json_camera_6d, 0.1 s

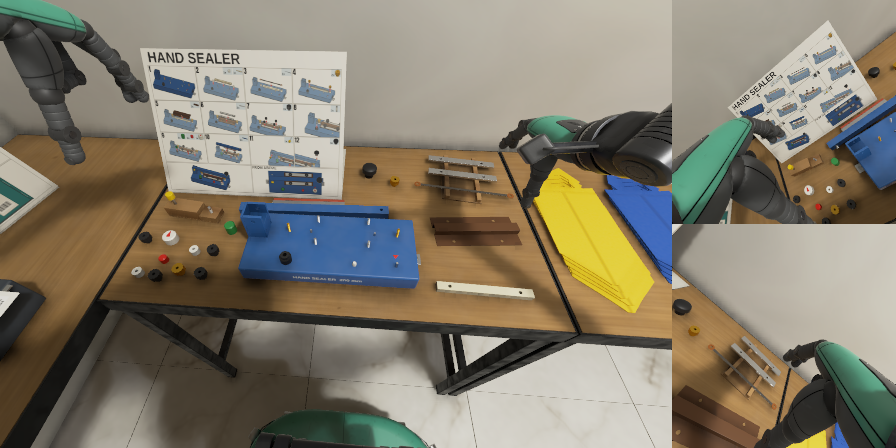R 308 -90 480, 8 41 91, 0 -91 41, 96, tips 15 -12 123, 23 106 124, 6 106 125, -10 40 66, -21 39 60. L -254 -117 315, 1 62 79, -8 79 -61, 96, tips 15 12 123, 23 -106 124, 6 -106 125, -10 -40 66, -21 -39 59. Base. Head 4 43. Camera 495, -1 -62 -79
{"right": {"position": [0.308, -0.090, 0.480], "rotation": [-0.997, 0.029, 0.074, 0.004, -0.914, 0.407], "gripper": 0.096, "thumb": [0.015, -0.012, 0.123], "index": [0.023, 0.106, 0.124], "middle": [0.006, 0.106, 0.125], "ring": [-0.010, 0.040, 0.066], "little": [-0.021, 0.039, 0.060]}, "left": {"position": [-0.254, -0.117, 0.315], "rotation": [0.997, 0.053, -0.058, -0.077, 0.786, -0.614], "gripper": 0.096, "thumb": [0.015, 0.012, 0.123], "index": [0.023, -0.106, 0.124], "middle": [0.006, -0.106, 0.125], "ring": [-0.010, -0.040, 0.066], "little": [-0.021, -0.039, 0.059]}, "base": [0.000, 0.000, 0.000], "head": [0.077, 0.746]}

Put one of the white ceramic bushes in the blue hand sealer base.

{"right": {"position": [0.321, -0.057, 0.481], "rotation": [-0.987, -0.110, 0.118, 0.156, -0.833, 0.531], "gripper": 0.096, "thumb": [0.015, -0.012, 0.123], "index": [0.023, 0.106, 0.124], "middle": [0.006, 0.106, 0.125], "ring": [-0.010, 0.040, 0.066], "little": [-0.021, 0.038, 0.060]}, "left": {"position": [-0.254, -0.117, 0.315], "rotation": [0.997, 0.053, -0.058, -0.077, 0.785, -0.614], "gripper": 0.096, "thumb": [0.015, 0.012, 0.123], "index": [0.023, -0.106, 0.124], "middle": [0.006, -0.106, 0.125], "ring": [-0.010, -0.041, 0.066], "little": [-0.021, -0.040, 0.059]}, "base": [0.000, 0.000, 0.000], "head": [0.077, 0.745]}
